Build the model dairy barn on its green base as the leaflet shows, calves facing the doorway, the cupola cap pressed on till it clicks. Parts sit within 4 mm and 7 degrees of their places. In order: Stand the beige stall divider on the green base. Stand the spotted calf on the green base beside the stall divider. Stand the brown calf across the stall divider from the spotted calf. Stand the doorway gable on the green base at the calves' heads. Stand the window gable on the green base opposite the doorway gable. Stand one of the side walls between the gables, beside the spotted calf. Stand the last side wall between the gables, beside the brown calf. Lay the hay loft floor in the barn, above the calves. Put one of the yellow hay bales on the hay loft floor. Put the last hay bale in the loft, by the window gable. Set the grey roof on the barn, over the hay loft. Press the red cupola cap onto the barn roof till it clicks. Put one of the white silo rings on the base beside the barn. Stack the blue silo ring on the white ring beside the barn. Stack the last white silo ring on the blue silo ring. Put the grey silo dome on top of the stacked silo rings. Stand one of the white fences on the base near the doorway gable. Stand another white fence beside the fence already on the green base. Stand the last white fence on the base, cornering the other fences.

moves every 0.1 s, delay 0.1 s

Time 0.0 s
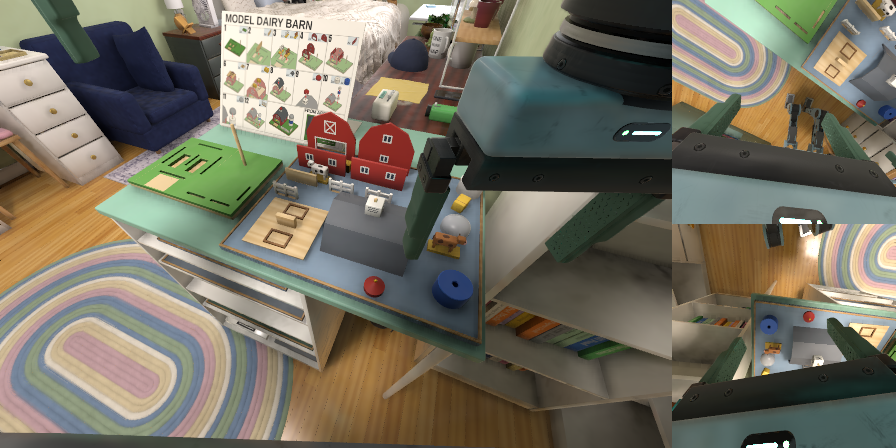C549 R530543278500600500400500501110e605504273 L429518312500600500600500498110e383498262 E501549

hold
R500497500e498506506 L500497500
R500491499e494514515 L500491499e500491499
R500484499e491515518 L500483499e501484498
R500478500e488509516 L500477499501500500500e503479497
R500475500e487504513 L500474499e504478498
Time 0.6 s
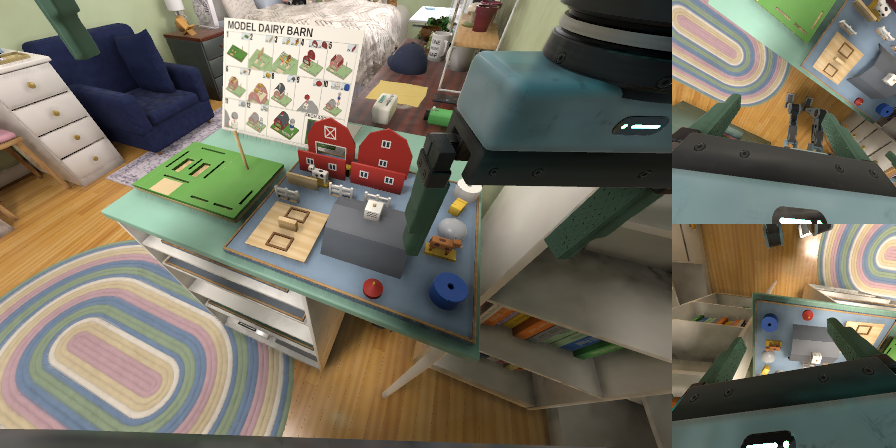C549 R530542279500600500400500501110e603513280 L429517313500600500600500498110e383499263 E501549

R500476499e488500510 L500475500e504478498
R500480500e491496506 L500480500e503480498
R500483500e494492503 L500483500e502482499
R500483500e497487500 L500483500e501482499
R500481500e499482498 L500481501e502480499
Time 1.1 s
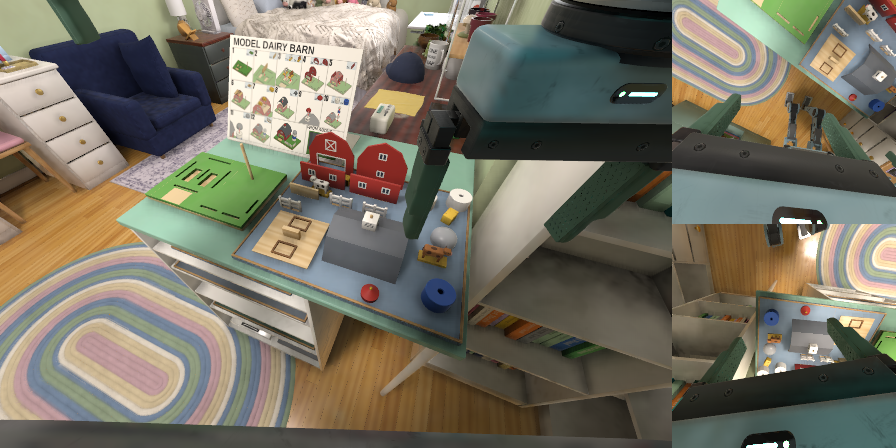C549 R530540281500600500400500501110e598522287 L429515315500600501600500498110e385497264 E501549

R500484500e500482497 L500484501e501481499
R500491501e502487497 L500492501499500500500e499486499
L500499501
R500501501
hold
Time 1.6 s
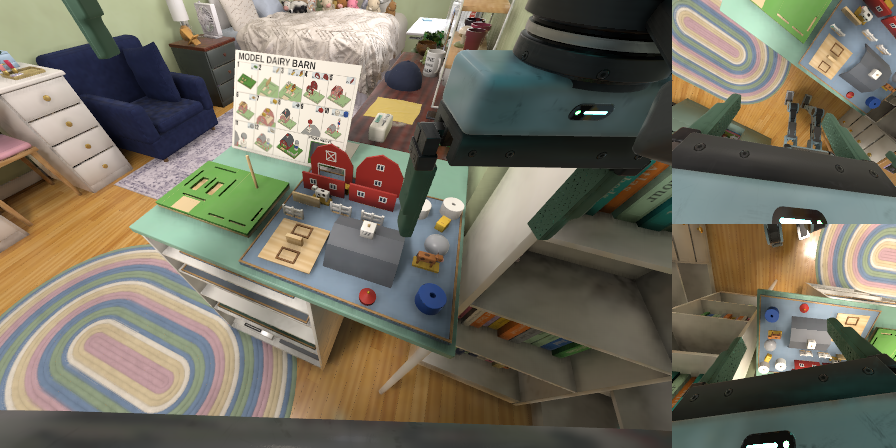C549 R530544284500600500400500501110e598524288 L429519318500600499600500498110e385499267 E501549

hold
L500499500
hold
B501502499
B502505499
B503509498
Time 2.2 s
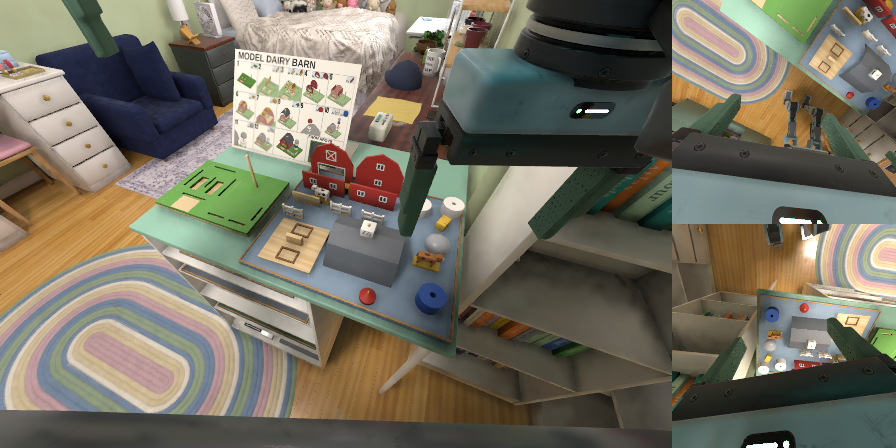C549 R530543284500600500400500501110e598524288 L429519318500600500600500498110e385499267 E501549

B505512498
B506514497
B507516497
R500500500 B508519496
B509522495
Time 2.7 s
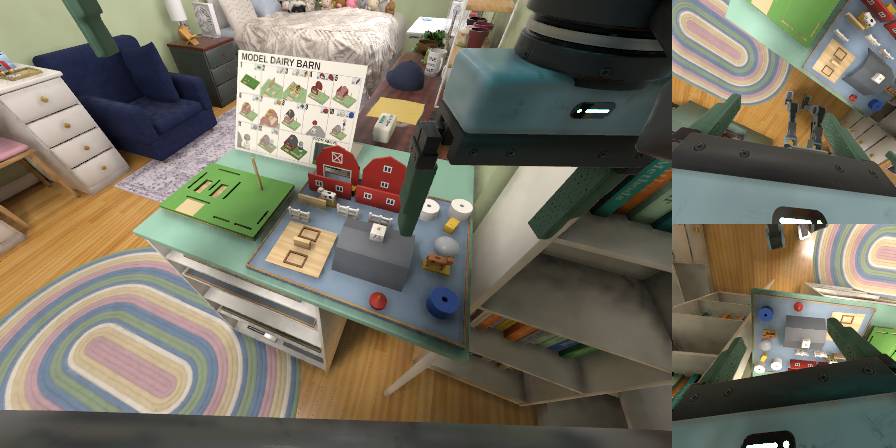C549 R530543284500600500400500501110e598524288 L429519318500600500600500498110e385499267 E501549

B510524494
B511526494
B512528494
B513530494
B513532493
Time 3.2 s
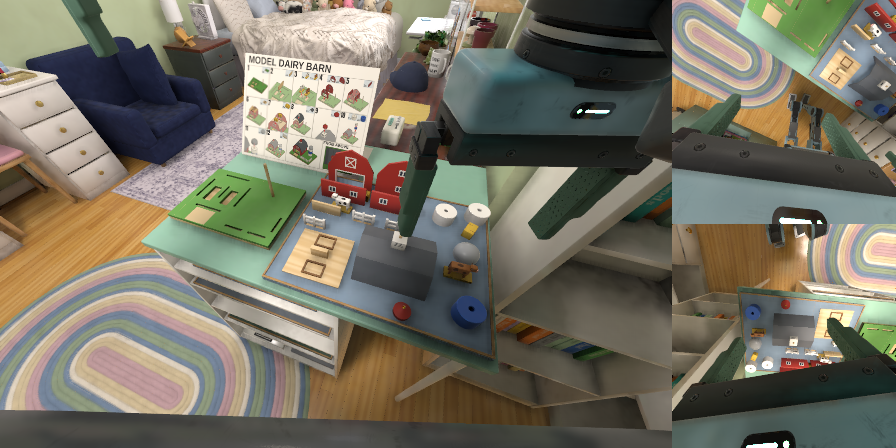C549 R530543284500600500400500501110e598524288 L429519318500600500600500498110e385499267 E501549

B514533493
B515535492
B515536492
B515537492
B516538492
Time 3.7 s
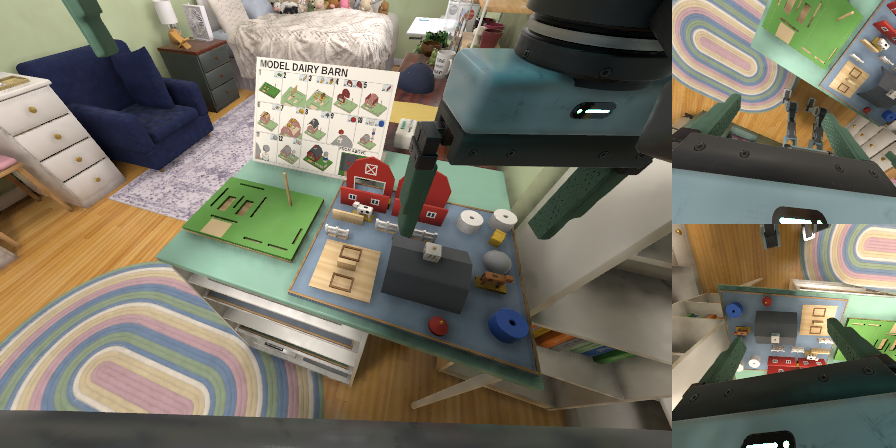C549 R530543284500600500400500501110e598524288 L429519318500600500600500498110e385499267 E501549

B517539491
B517539491
B516539492
B516539492
B516539492
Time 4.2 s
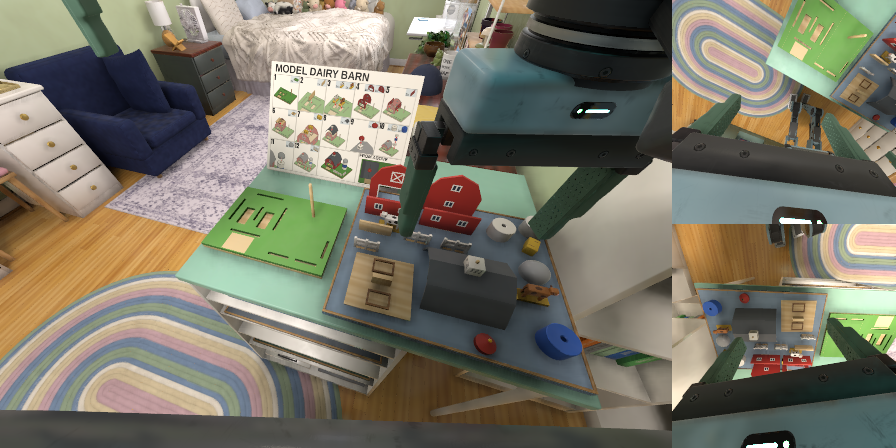C549 R530543284500600500400500501110e596524289 L429519318500600500600500498110e383499268 E501549

B516538491
B516537492
B516537492
B515536492
B514534492
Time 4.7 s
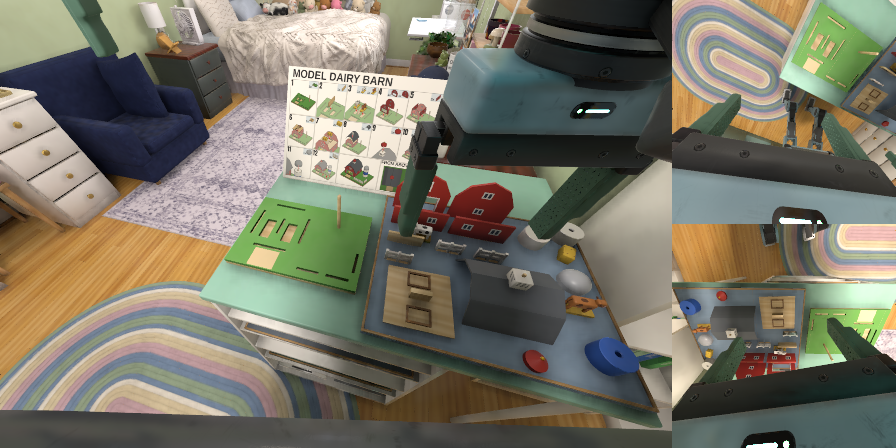C549 R530543284500600500400500501110e598524288 L429519318500600500600500498110e385499267 E501549

B514532493
B513531494
B512530494
B512527494
B511525494
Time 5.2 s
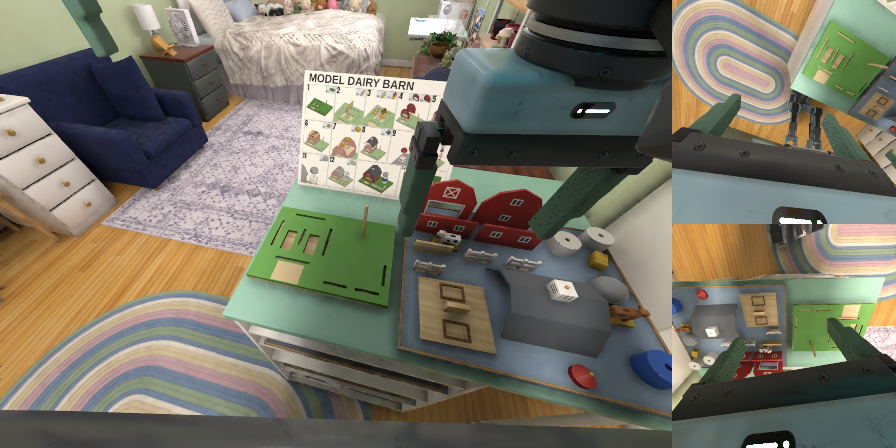C549 R530543284500600500400500501110e598524288 L429519318500600500600500498110e385499266 E501549

B509523495
B508520495
B508518496
B507515497
B505512498
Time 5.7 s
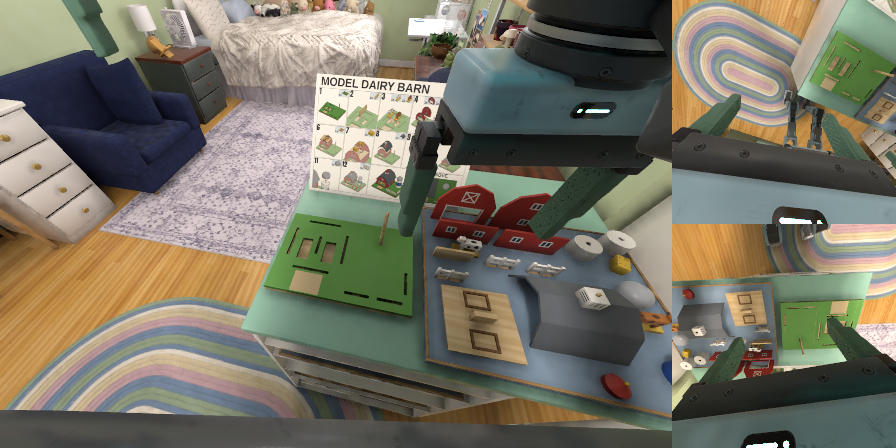C549 R530543284500600500400500501110e598524288 L429519318500600500600500498110e385499267 E501549

B504510498
B503507498
B501504499
hold
hold
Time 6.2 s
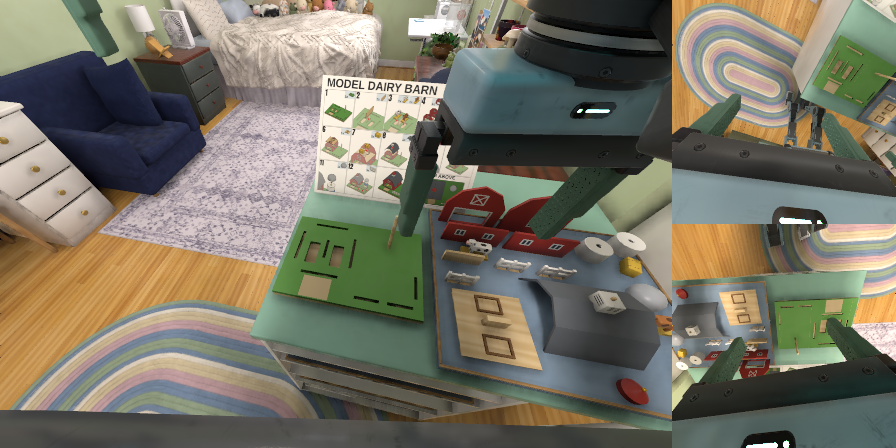C549 R530543284500600500400500501110e598524288 L429519318500600500600500498110e385499266 E501549

hold
hold
hold
hold
hold
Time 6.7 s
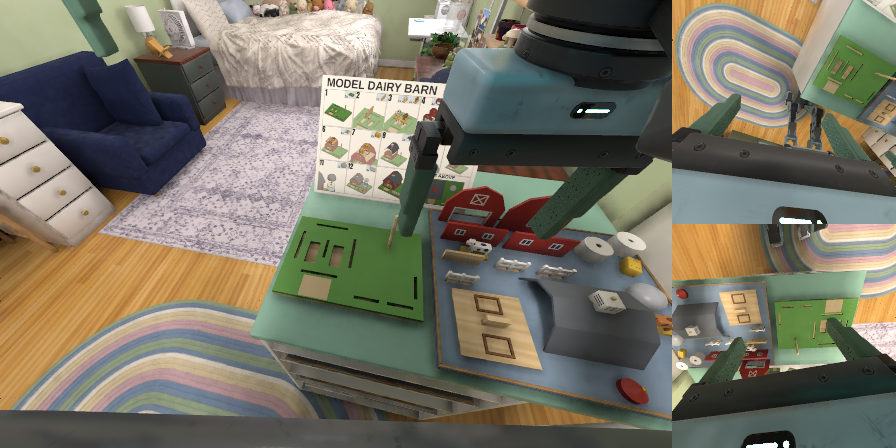C549 R530543284500600500400500501110e598524288 L429519318500600500600500498110e385499267 E501549

E496500
E477501
E451503
E430504
E429504
E450502
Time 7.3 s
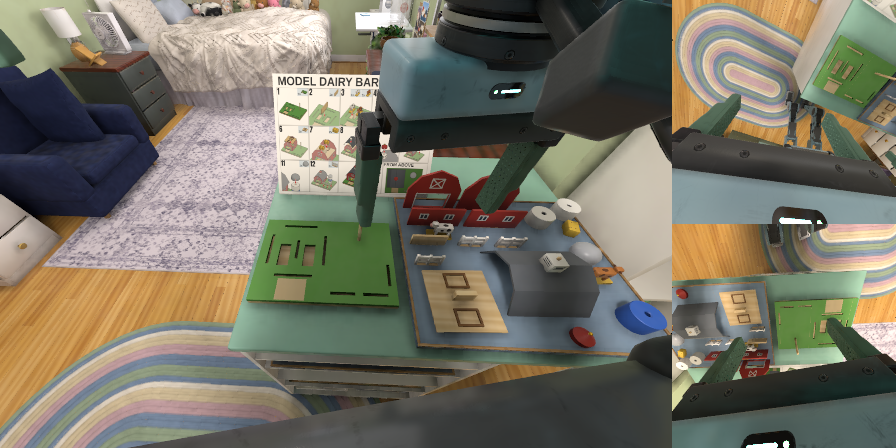C550 R518543289500600500402500481110e584524307 L413518302500600500598500518110e380499242 E489550

hold
hold
hold
hold
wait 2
R501504503500503500460e505499499 L497508496
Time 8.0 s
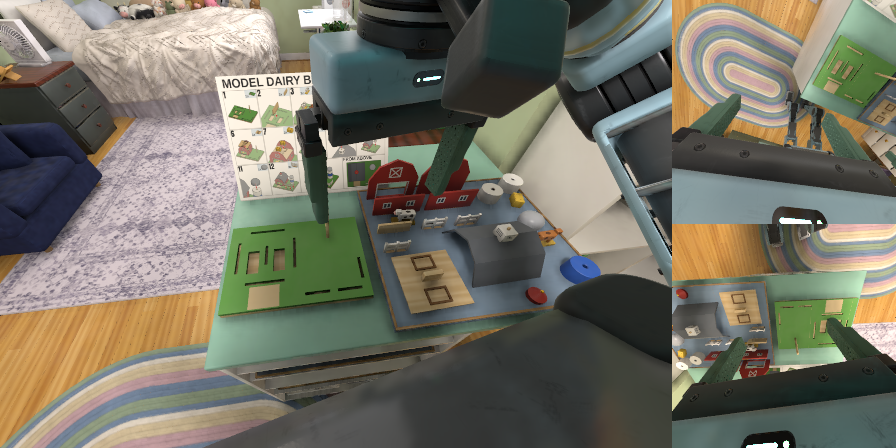C550 R510543291500600500405500468110e573524318 L404518290500600500595500531110e379498227 E482550

R503508507500507500460e510499498 L493517492
R505513512500512500460e517497496 L488529486
R506517515500516500460e524496495 L484538482
R507520517500518500460e523496494 L483543480
R507520518500518500461e521497494 L483543479
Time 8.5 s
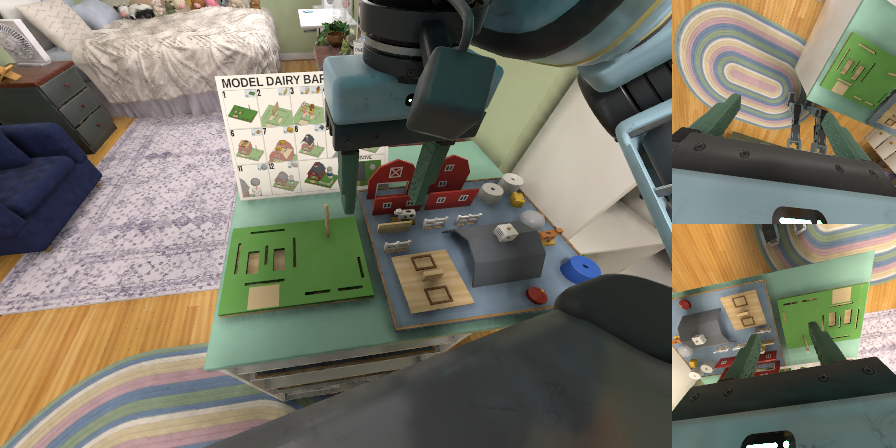C550 R512549296500600500401500484057e580523316 L399530284500600500595500531110e372506219 E482550

R507520518500518500500e519498494 L482543479
R507519517501518500500e516503496 L482543479
R507519517501518500500e512508498 L483543479
R507519517500518500500e513509498 L483543480
R507520517500518500500 L484542482
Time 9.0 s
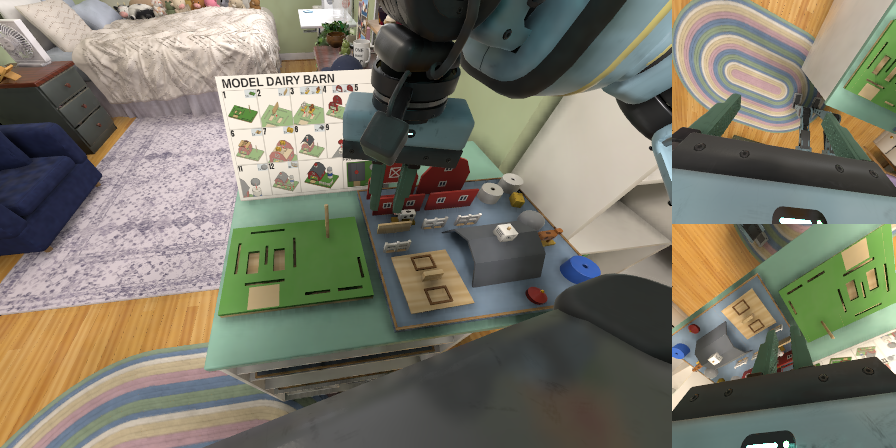C550 R516559306500600500402500519018e590524314 L390554273500600500595500531110e364521204 E482550

R507520517500518500500 L486538484
R507520518501517500500 L490527489
R507520518501517500500 L494517493
R507520517500518500500 L498508497
R507520517500518500500
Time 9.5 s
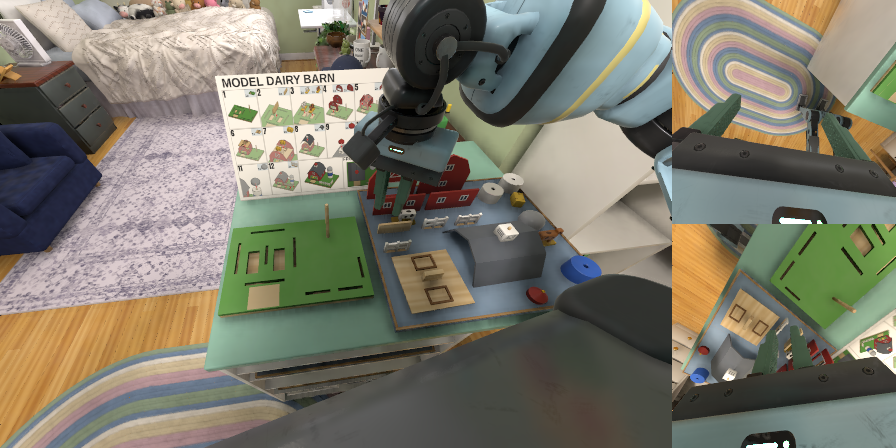C550 R519570315500600500414500551018e595529313 L384571265500600500595500531110e361531193 E482550

R507520517500518500500 L500500500
R507520517501518500500
R507520517501517500500
R507520517500518500500
R507520517500518500500e506507498
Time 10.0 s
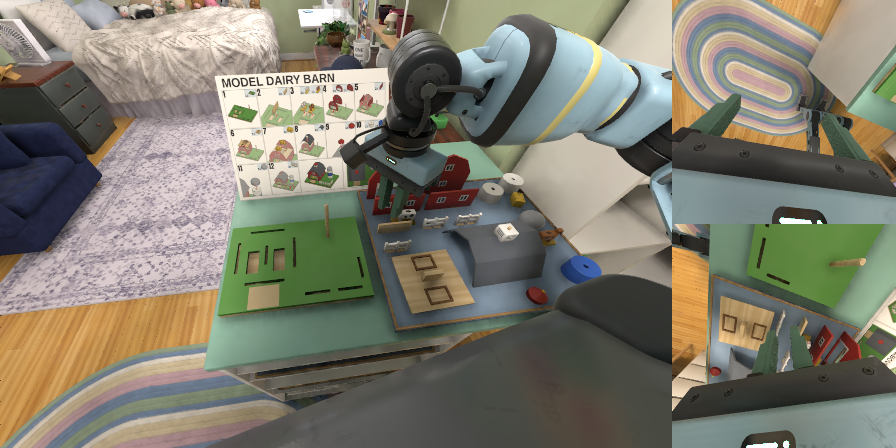C550 R523581325500600500436500577018e599535312 L384572265500600500595500531110e361532193 E482550

R507520517501517500500e505505498
R507520517501517500500
R507520517500518500500
R507521517500518500500
R507521516500516500500
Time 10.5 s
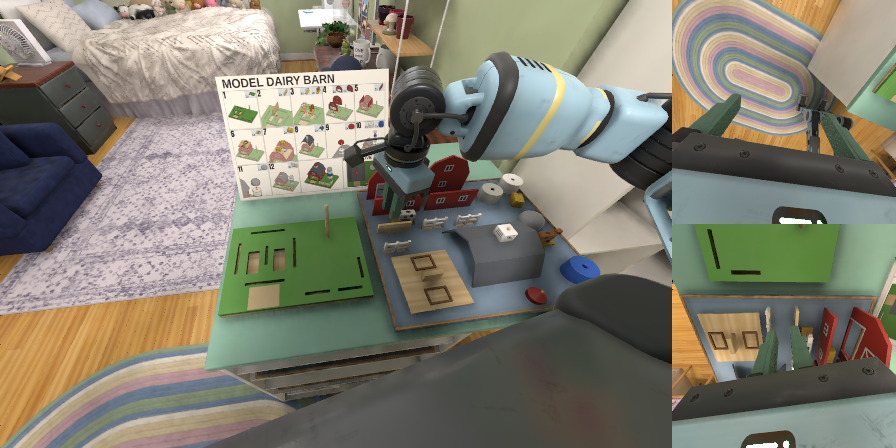C550 R527593334500600500466500594018e600539312 L384572265500600500595500531110e361532193 E482550

R505521512501513500500
R503520508501509500500
R501518504
R500515501
R500510499
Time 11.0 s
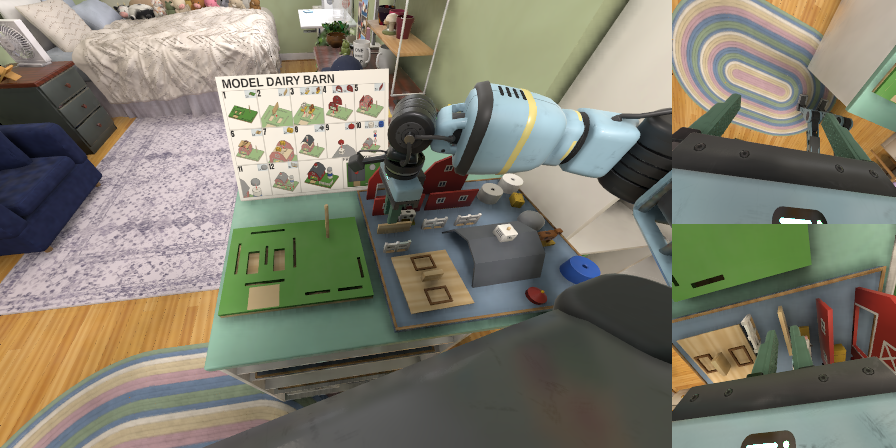C550 R529604340500600500486500599018e600544312 L384572265500600500595500531110e361532193 E482550

hold
hold
hold
R498504500500500501500
R497509499
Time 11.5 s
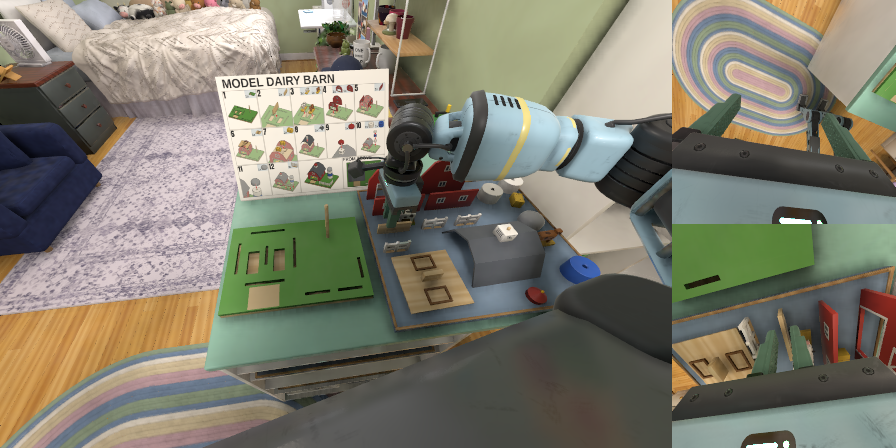C550 R529607340500600500486500599018e600546312 L384572265500600500595500531110e361532193 E482550

R498514499
R499516500
R500513500
R500508500
R500504500
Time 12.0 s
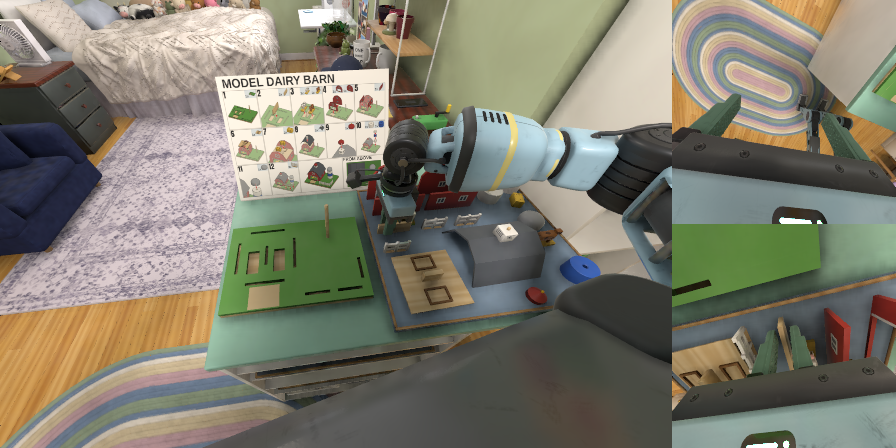C550 R528613340499600500486500599018e600549312 L384572265500600500595500531110e361532193 E482550

hold
hold
R500500500500500500482
hold
hold
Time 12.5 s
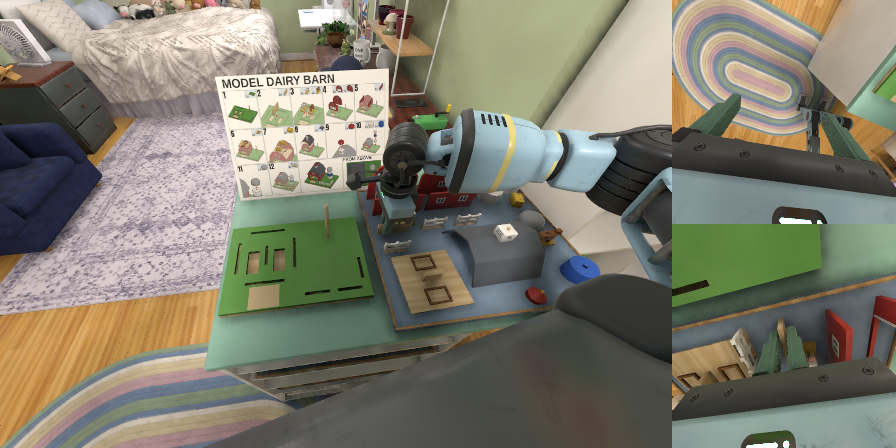C550 R528614340499600500486500599006e600549312 L384572265500600500595500531110e361532193 E482550

hold
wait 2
R500490500
R500477500
R500461500
R499451500
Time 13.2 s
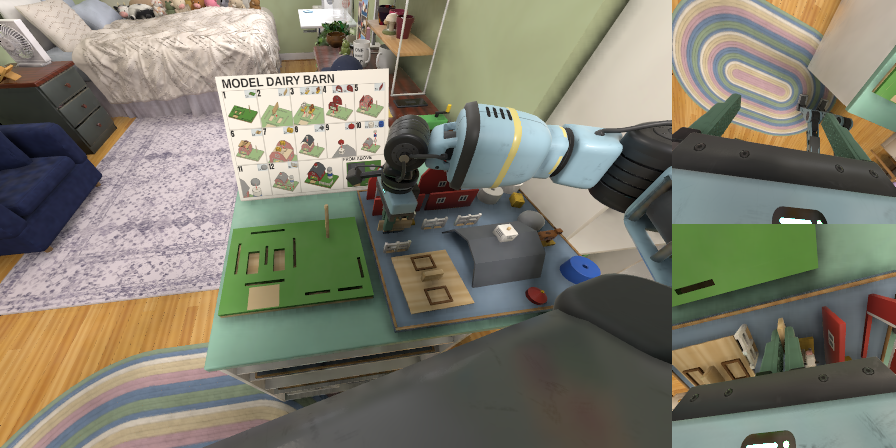C550 R528611340499600500486500599005e600547312 L384572265500600500595500531110e361532193 E482550

R496447499500502500500
R491450498499506500500
R483461497499511500500
R475475496500515500500
R472487495500518500500
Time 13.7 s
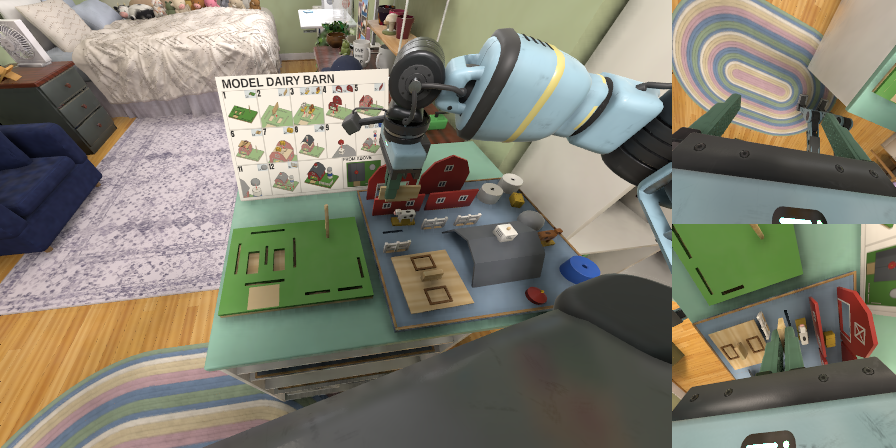C550 R525585339499600500493500600005e597537314 L383572265500600500595500531110e361532193 E482550

R471494495500519500500e476493508
R471499495500519500500e476493507
R471500495501519500500
R471500495501519500500
R471501495500519500500
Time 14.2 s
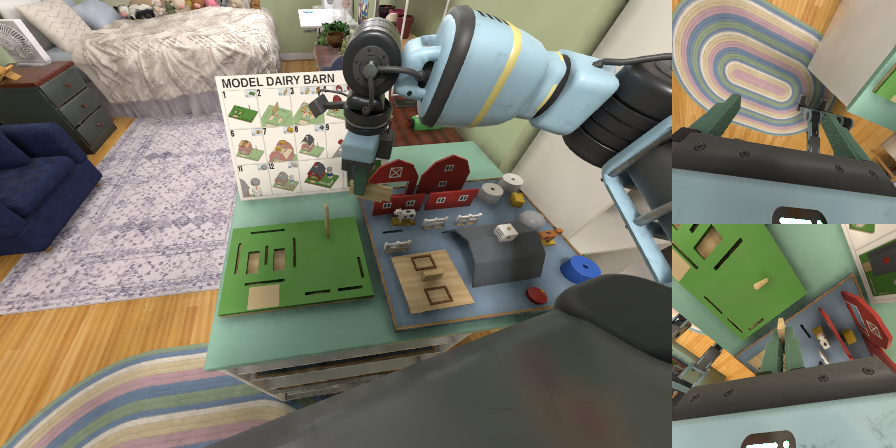C550 R508580336499600500530500595005e583533318 L384572265500600500595500531110e361532193 E482550

R471500495500518500500
R471500495500518500500
R471500495500519501500
R471500495501519501500
R471500495501519500500
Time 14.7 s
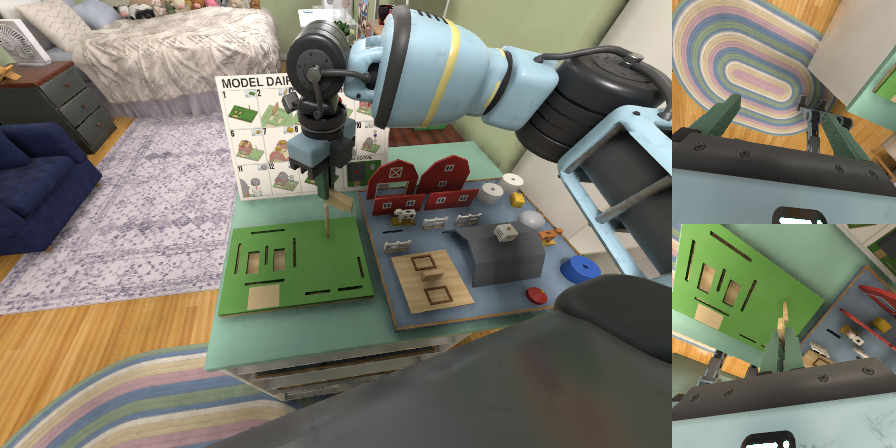C550 R492580333499600500562500578005e568533320 L384572265500600500595500531110e361532193 E482550

R471500495500519500500
R471500495500519500500
R472500495500518500500
R472501495500518501500
R471502495501519501500
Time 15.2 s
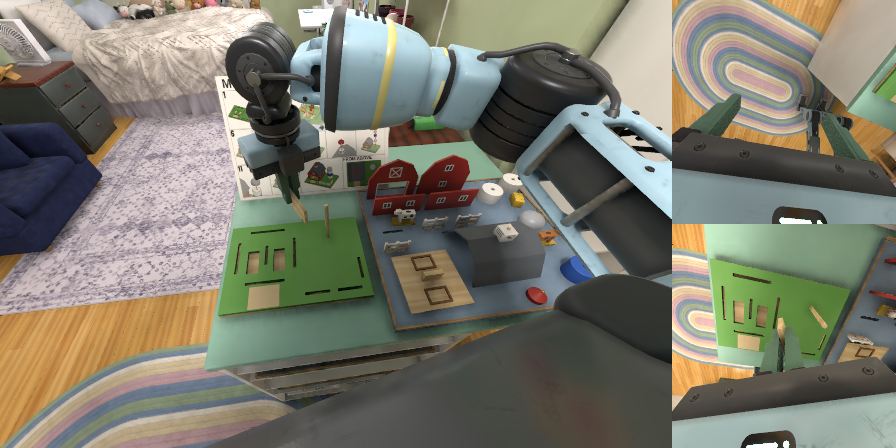C550 R476580330500600500586500551005e552532319 L384572265500600500595500531110e361532193 E482550

R471506495501519500500
R472513495500518500500
R477527496500515500500e477511495
R483539497500511500500e484516496
R491547499500506501500
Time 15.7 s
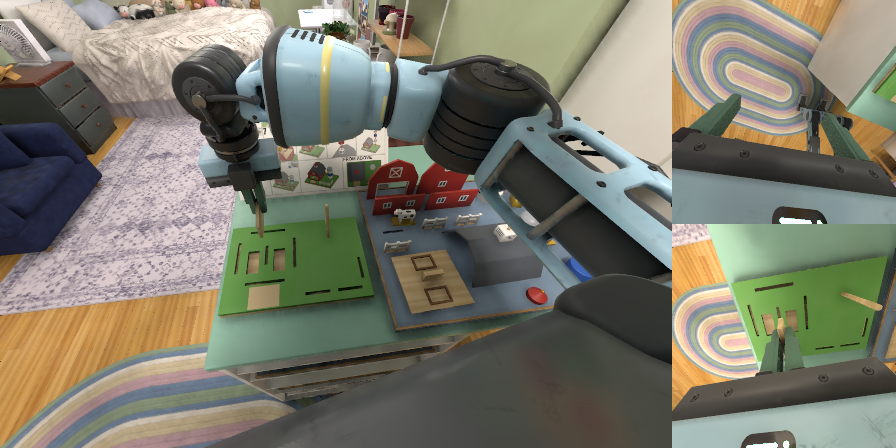C550 R461586327500600500598500520005e538534316 L384572265500600500595500531110e361532193 E482550

R497547500
R500537500
R500521500
R500510500
hold
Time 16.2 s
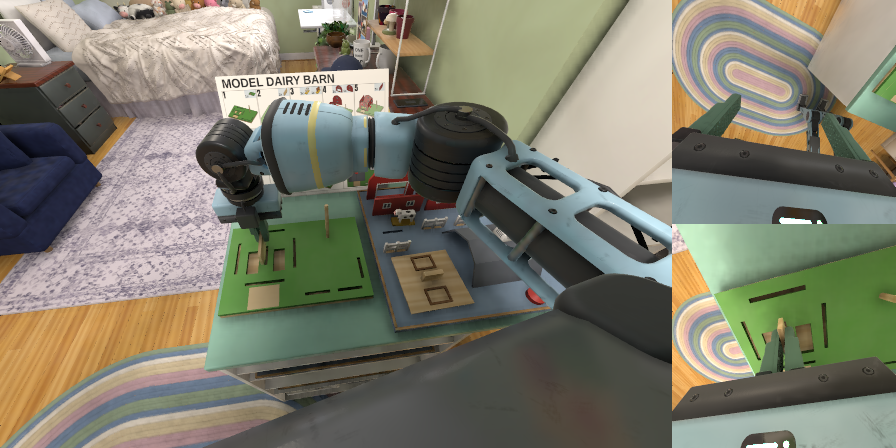C550 R459607327499600500599501514005e535545315 L384572265500600500595500531110e361532193 E482550

hold
hold
R501501499
R501503499500500499500
R501505500
R500506500
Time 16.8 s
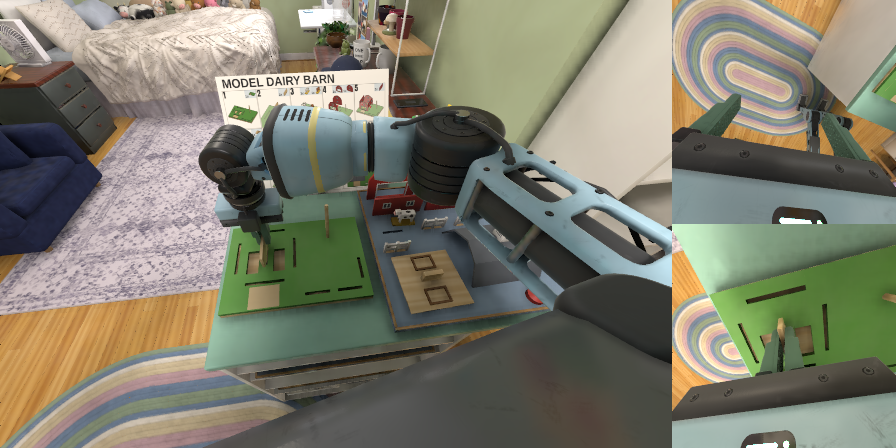C550 R459609327500600500599500514005e535546315 L383572265500600500595500531110e361532193 E482550

R500506500
R500506500
R500506500
R500506500
R500503500
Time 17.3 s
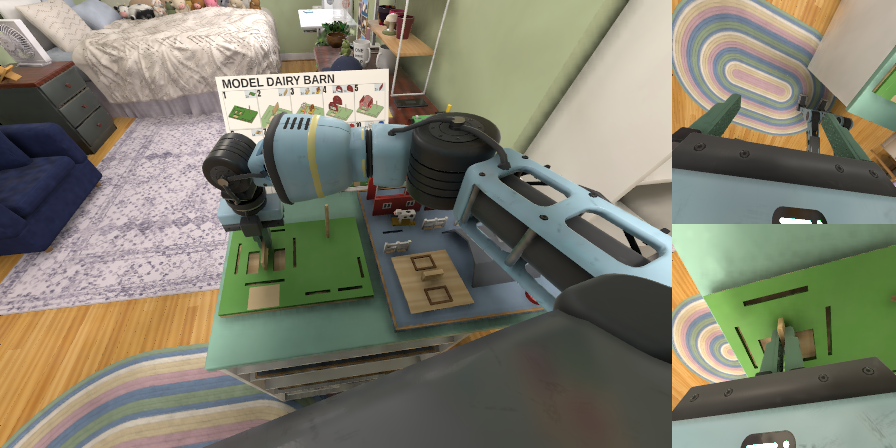C550 R459612327500600500599500514005e535547315 L384572265500600500595500531110e361532193 E482550

hold
hold
R500500500500500500500
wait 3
R500500500500500500510
R500500500500500500509
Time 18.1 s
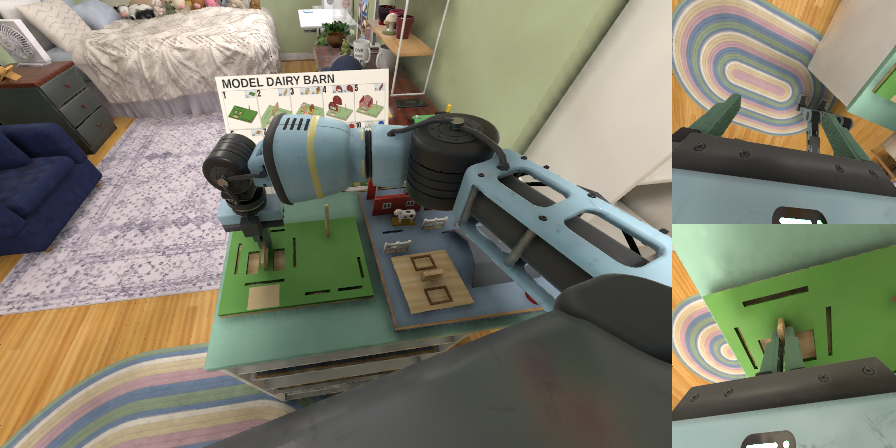C550 R459613327500600499599500514007e535548315 L384572265500600500595500531110e361532193 E482550

hold
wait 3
R500490500
R500478500
R501462500
R504453500500499500511
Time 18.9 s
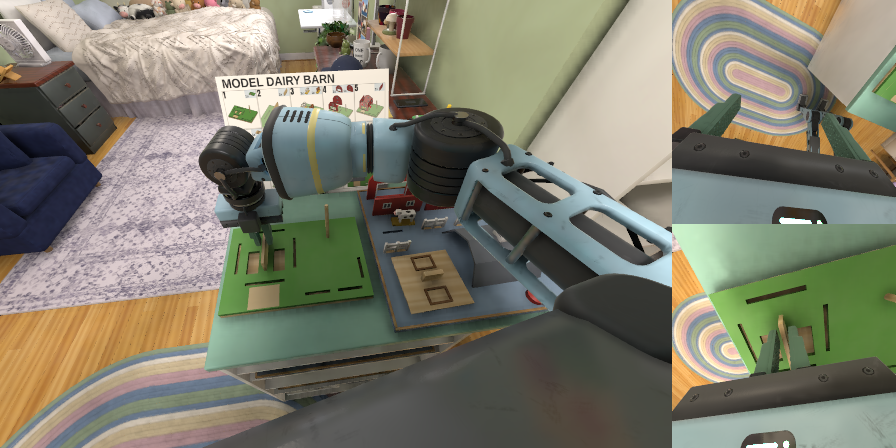C550 R459609327500600499599500514014e535545315 L384572265500600500595500531110e361532193 E482550

R513452503500494500500
R523460506500488500500
R531474508500484500500
R535487509499482499500
R537496509499481499500
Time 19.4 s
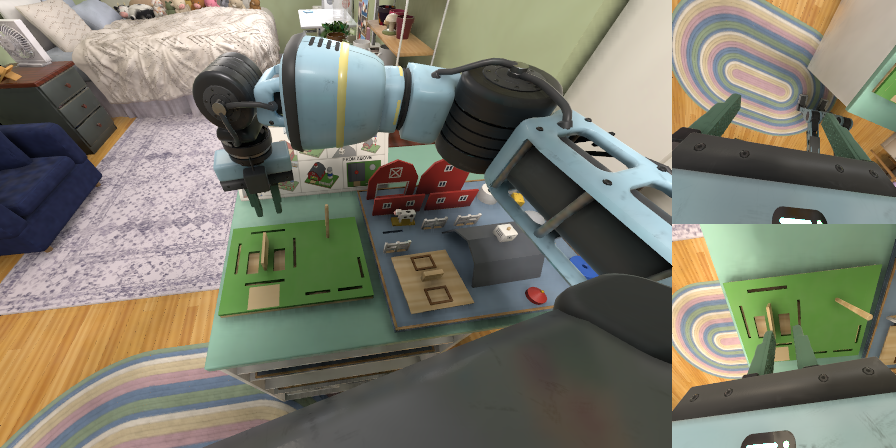C550 R468586329499600500595501530025e545534318 L384572265500600500595500531110e361532193 E482550

R536499509500481500500
R537500509500481500500
R536500509499481500500 L500500500
R536500509499481499500
R537500509500481499500
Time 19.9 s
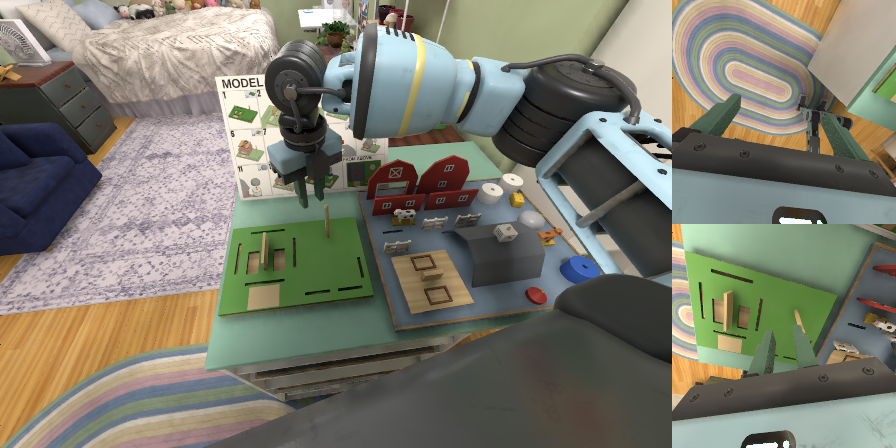C550 R488585334499600500578500562025e564535320 L383572265500600500595500531110e361532193 E482550

R537500509500481500500
R536500509500481500500
R536500509500481500500e530499494
R536500509500481500500
R537500509499481500500
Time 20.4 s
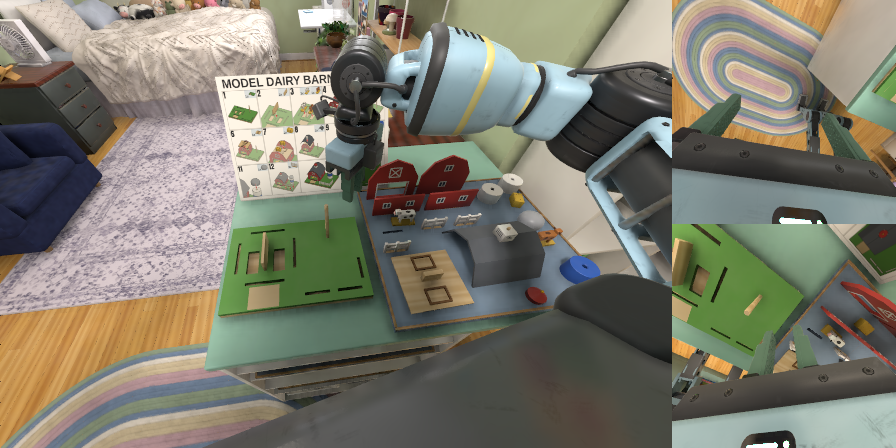C550 R509585339500600500551500586025e583536318 L383572265500600500595500531110e361532193 E482550

R537500509499481500500
R537500509500481500500
R536501509500481499500
R536506509500481499500
R535512509500482500500
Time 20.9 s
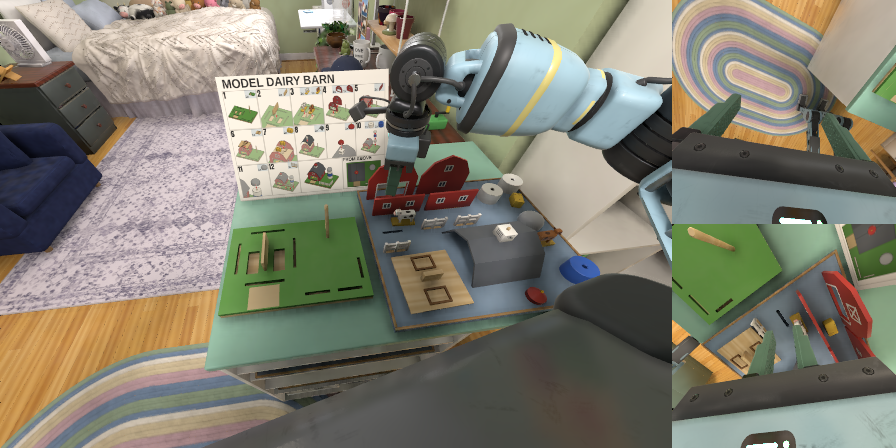C550 R529585345500600500517500599025e599537313 L383572265500600500595500531110e361532193 E482550

R530525507500485500500
R522534505500489500500e514511492
R512531503500493500500e508508495
R504521501
R500511500
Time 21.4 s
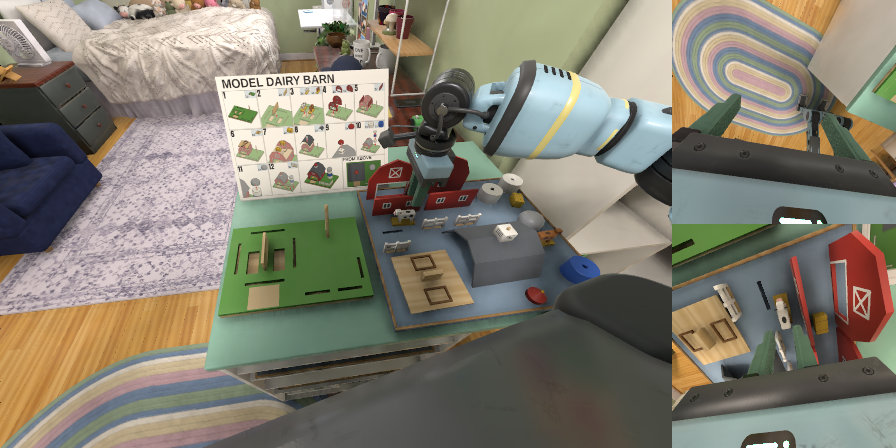C550 R542598348499600500492500600025e608542307 L383572265500600500595500531110e361532193 E482550

hold
R500499500
hold
hold
hold
R499507500
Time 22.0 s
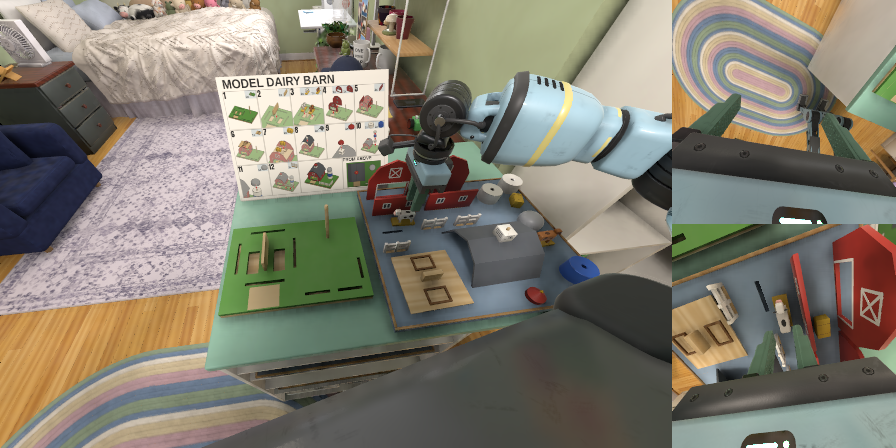C550 R543601348499600500491500600025e609543307 L383573265500600500595500531110e361532193 E482550

R499515501499500500500
R500521501
R500522500
R500517499
R500511500
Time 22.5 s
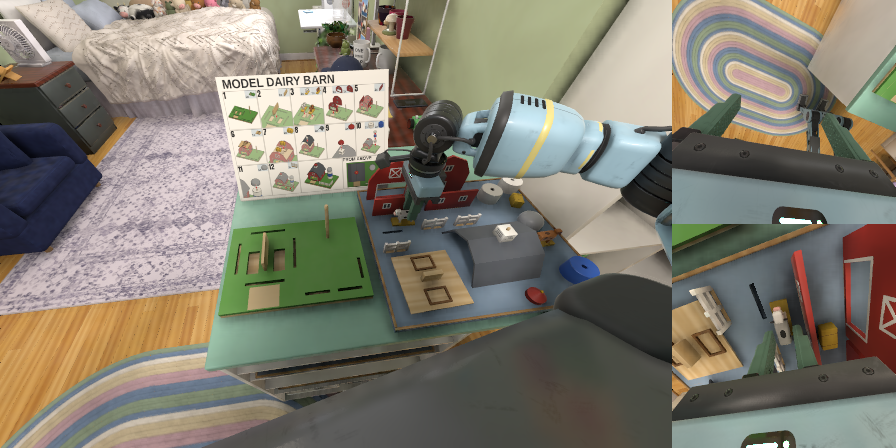C550 R542610348499600499491501600025e608547308 L383573265500600500595500531110e361532193 E482550

hold
hold
R500500500500500500483
hold
hold
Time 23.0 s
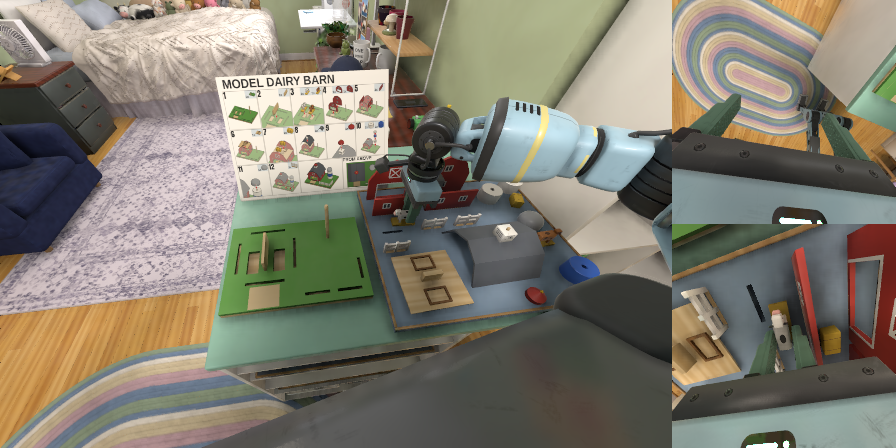C550 R542612348499600499491501600017e608548308 L383573265500600500595500531110e361532193 E482550

hold
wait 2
R500491500
R500479500
R500464500
R499453500
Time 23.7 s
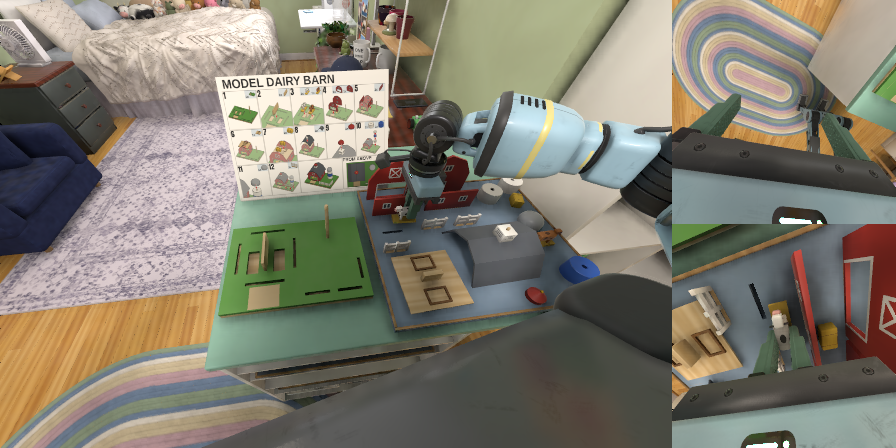C550 R542609348499600499491501600016e608546308 L383573265500600500595500531110e361532193 E482550

R494450498500497500500e497479502
R486453496500493500500e491479505
R477464493500489499500
R469476491500485499500
R466488490500482500500
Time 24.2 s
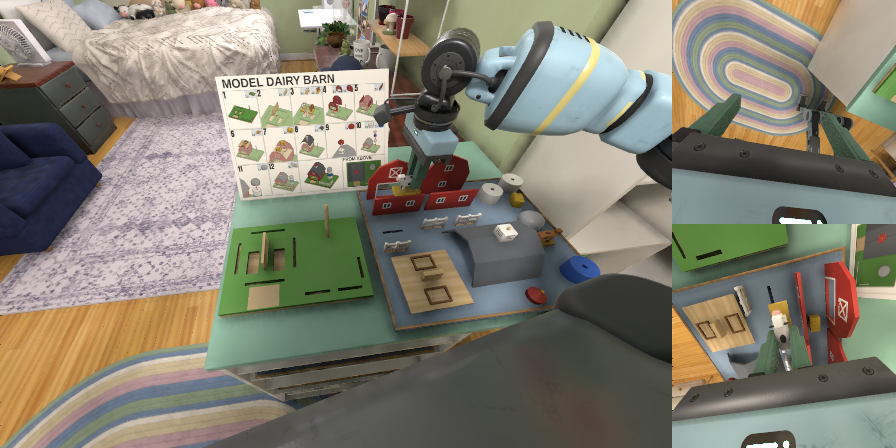C550 R538584347499600500484500599016e604536310 L383572265500600500595500531110e361532193 E482550

R465494489500482501500
R465499489499482500500
R465500489500482500500
R465499490500482500500e472496509
R466499490500482500500e471495508
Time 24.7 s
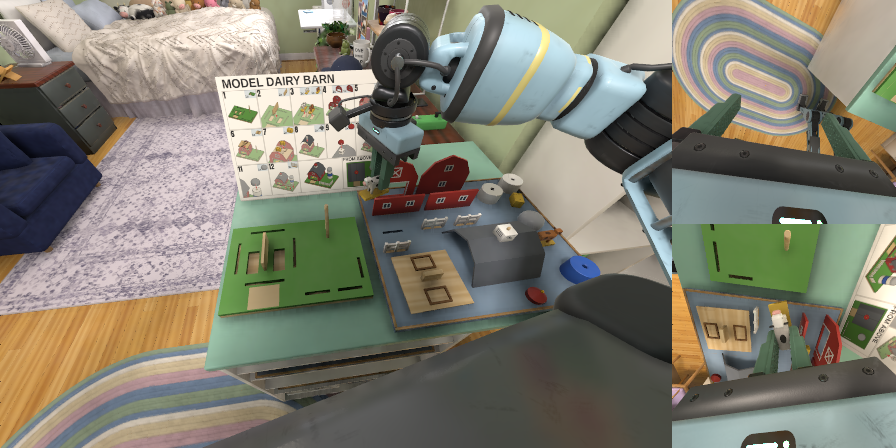C550 R518579340500600500449500586016e590535316 L383572265500600500595500531110e361532193 E482550

R466499489500482501500
R465500489500482501500
R465500489500482500500
R465499490500482500500
R465499490500482500500
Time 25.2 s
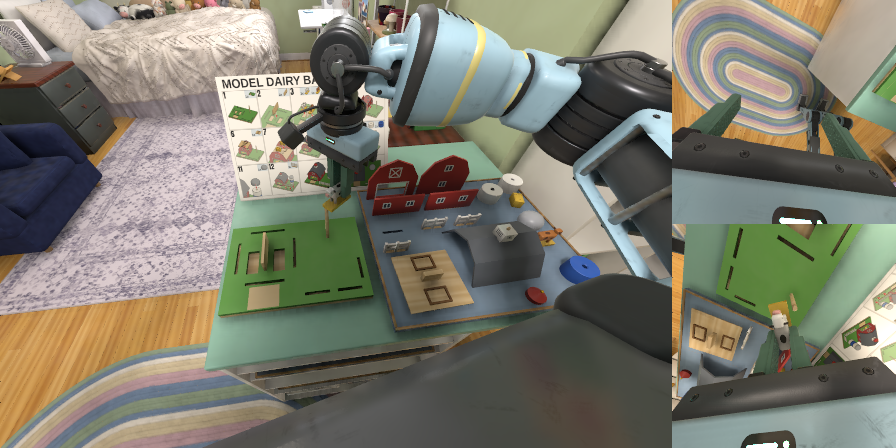C550 R501579335500600499425500566016e574534319 L383572265500600500595500531110e361532193 E482550

R466499489500482500500
R466500489500482501500
R466500489500483501500
R465499489500482500500
R465499489500482500500
